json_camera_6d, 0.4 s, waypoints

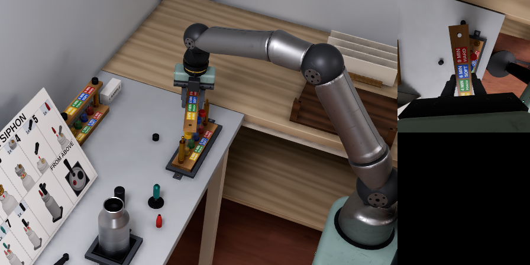R -19 -83 1888, -8 74 67, 100 9 1, 36. Camera 1354, 8 -74 -67
{"arm": {"position": [-0.019, -0.083, 1.888], "rotation": [0.053, -0.665, 0.745, 0.996, 0.091, 0.011], "gripper": 0.036}}

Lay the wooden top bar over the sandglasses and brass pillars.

{"arm": {"position": [-0.008, -0.062, 1.890], "rotation": [0.357, -0.603, 0.713, 0.931, 0.288, -0.224], "gripper": 0.025}}
